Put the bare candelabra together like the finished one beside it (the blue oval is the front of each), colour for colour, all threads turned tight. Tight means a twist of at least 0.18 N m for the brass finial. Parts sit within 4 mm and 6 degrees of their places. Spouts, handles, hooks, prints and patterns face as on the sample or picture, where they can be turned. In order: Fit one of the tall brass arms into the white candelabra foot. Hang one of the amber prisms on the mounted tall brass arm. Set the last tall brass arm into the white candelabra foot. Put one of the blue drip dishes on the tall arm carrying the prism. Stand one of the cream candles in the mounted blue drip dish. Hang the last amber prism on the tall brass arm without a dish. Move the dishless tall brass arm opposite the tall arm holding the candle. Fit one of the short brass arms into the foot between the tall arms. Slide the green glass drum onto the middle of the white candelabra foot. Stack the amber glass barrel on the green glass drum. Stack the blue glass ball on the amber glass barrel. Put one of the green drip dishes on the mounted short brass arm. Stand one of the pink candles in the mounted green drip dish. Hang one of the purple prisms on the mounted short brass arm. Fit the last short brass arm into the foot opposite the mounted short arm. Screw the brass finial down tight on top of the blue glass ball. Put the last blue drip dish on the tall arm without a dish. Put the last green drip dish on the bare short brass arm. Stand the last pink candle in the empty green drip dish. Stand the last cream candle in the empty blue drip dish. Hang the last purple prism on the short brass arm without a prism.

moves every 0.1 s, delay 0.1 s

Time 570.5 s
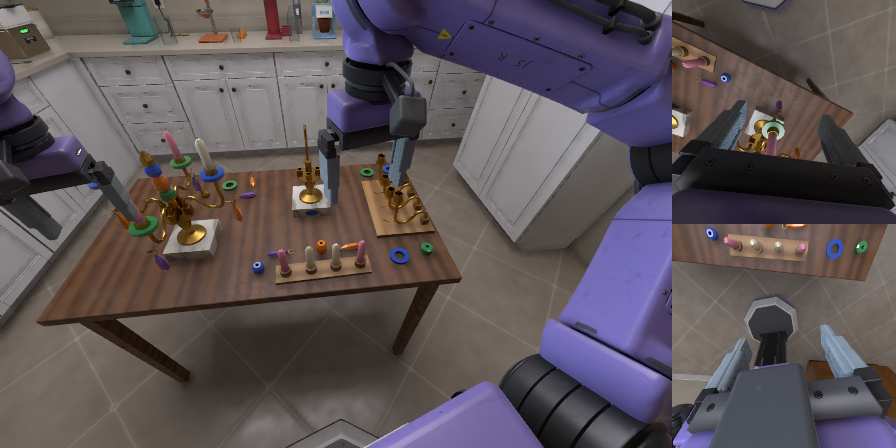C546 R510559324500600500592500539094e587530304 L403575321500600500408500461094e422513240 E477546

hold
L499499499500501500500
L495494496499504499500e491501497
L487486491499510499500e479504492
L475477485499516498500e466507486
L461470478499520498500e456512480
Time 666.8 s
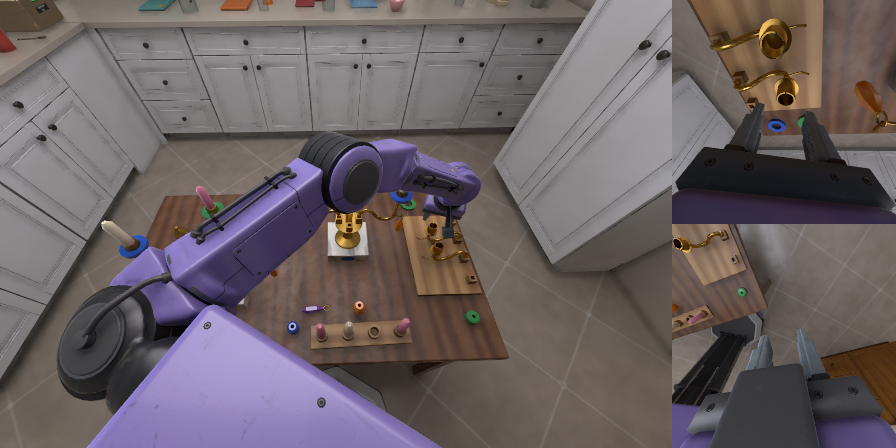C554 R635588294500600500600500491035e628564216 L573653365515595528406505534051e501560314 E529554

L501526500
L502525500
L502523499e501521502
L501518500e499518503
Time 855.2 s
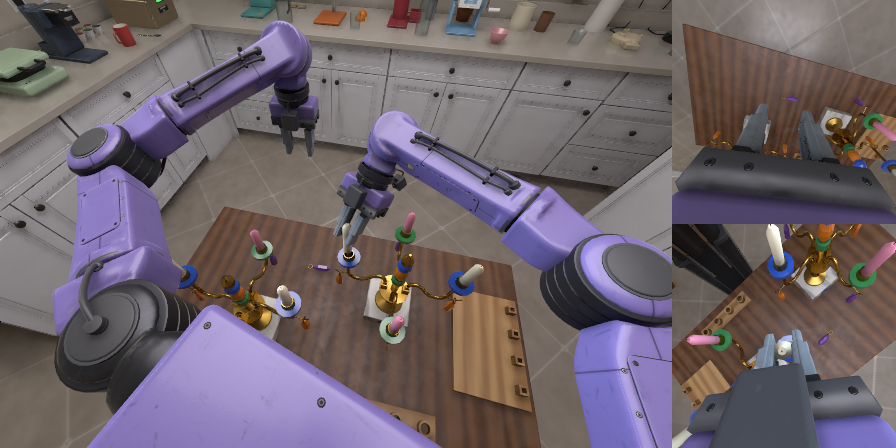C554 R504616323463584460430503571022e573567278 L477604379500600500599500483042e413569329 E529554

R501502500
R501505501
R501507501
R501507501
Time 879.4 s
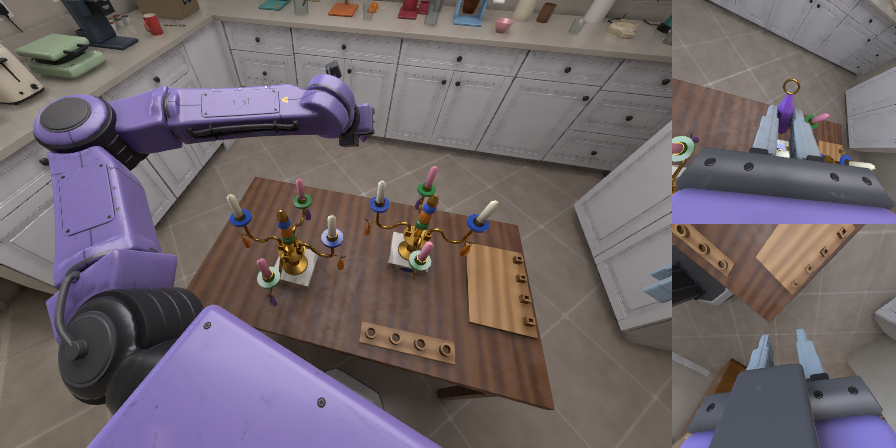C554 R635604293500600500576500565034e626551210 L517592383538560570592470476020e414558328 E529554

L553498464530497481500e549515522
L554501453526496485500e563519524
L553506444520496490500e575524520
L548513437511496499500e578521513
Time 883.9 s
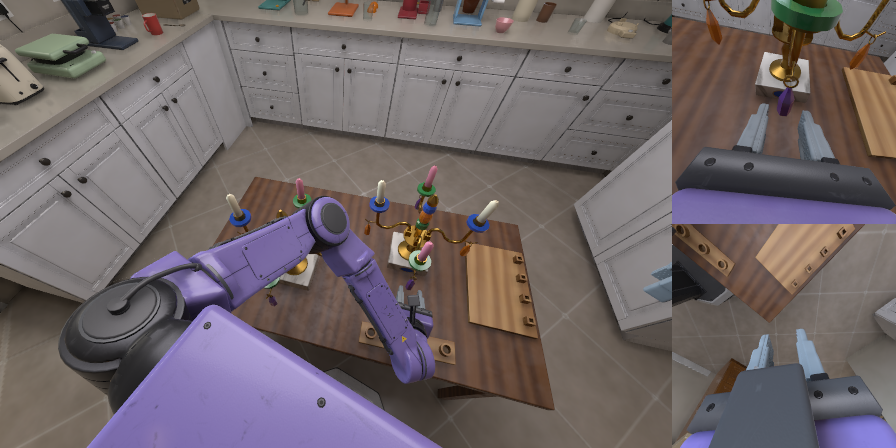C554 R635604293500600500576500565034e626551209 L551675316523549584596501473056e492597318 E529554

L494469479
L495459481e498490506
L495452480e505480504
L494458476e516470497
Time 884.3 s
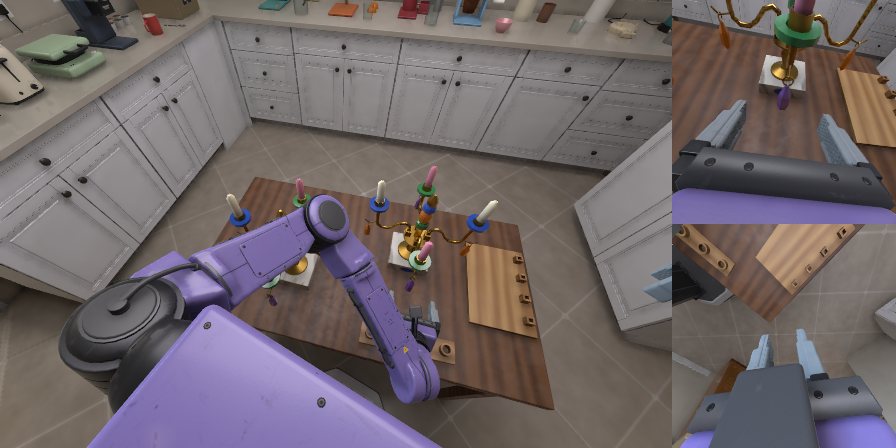C554 R635604293500600500576500565034e626551210 L549665308523549584596501473094e491596319 E529554

L493473472e527466487
L492491470e529473481
L492505472e525489478
L493509478
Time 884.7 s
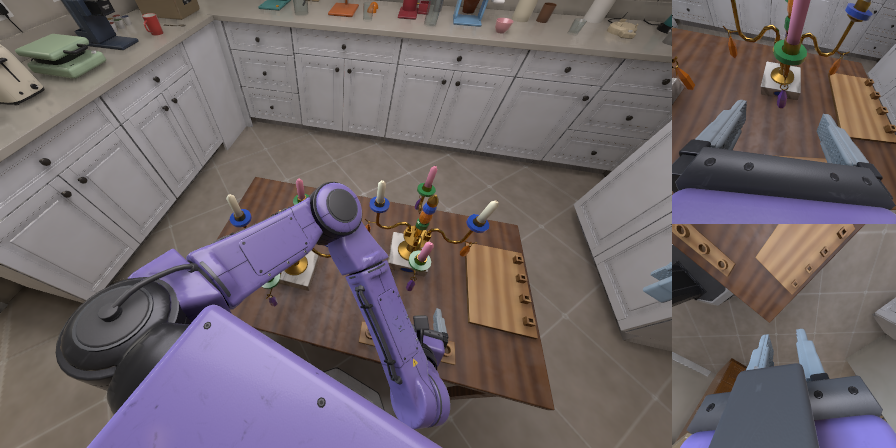C554 R635604293500600500576500565034e626551210 L547655299523549584596501473094e498587317 E529554

L496507488
L498504495
hold
hold
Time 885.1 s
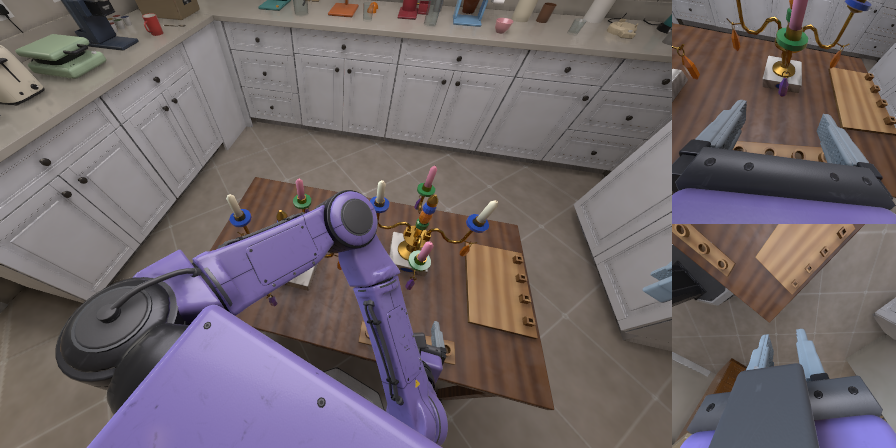C554 R635604293500600500576500565034e626551210 L545657293523549584596501473094e502586312 E529554

hold
hold
hold
hold
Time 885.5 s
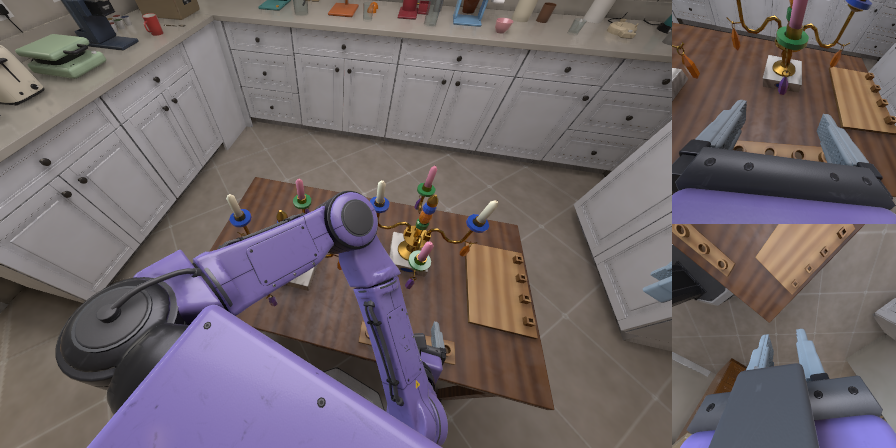C554 R635604293500600500576500565034e626551210 L545658293523549584596501473094e502587312 E529554

hold
hold
hold
hold
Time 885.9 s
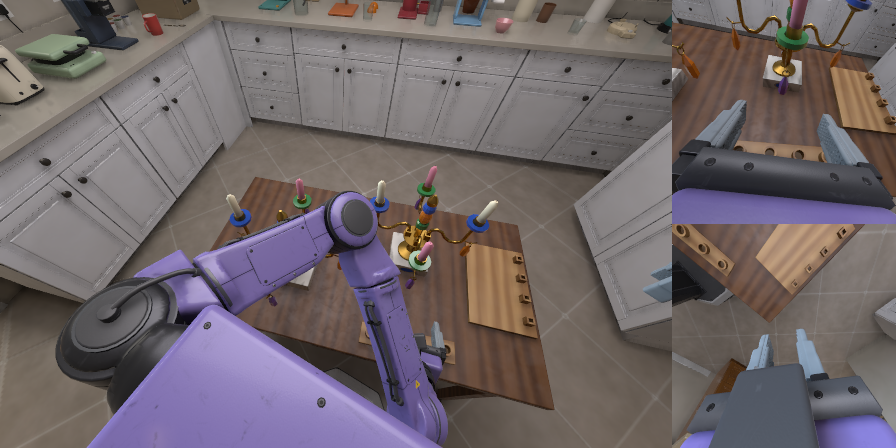C554 R635604293500600500576500565034e626551210 L545658293523549584596501473094e502587312 E529554

hold
hold
hold
hold
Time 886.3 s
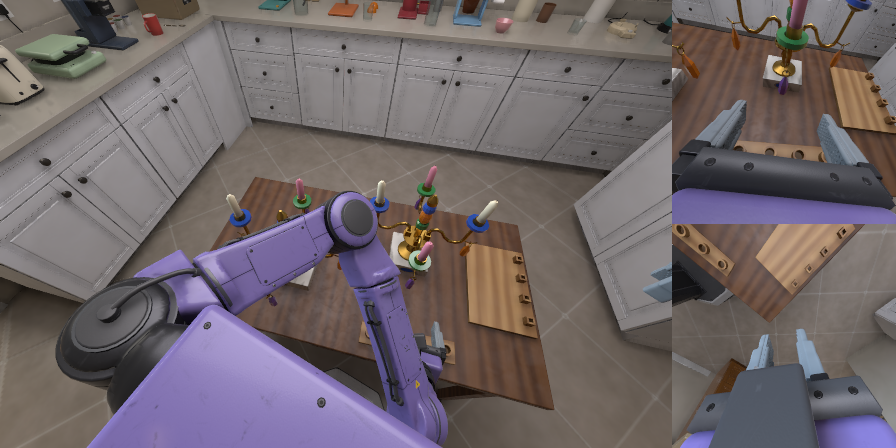C554 R635604293500600500576500565034e626551210 L545658293523549584596501473094e502587312 E529554

done
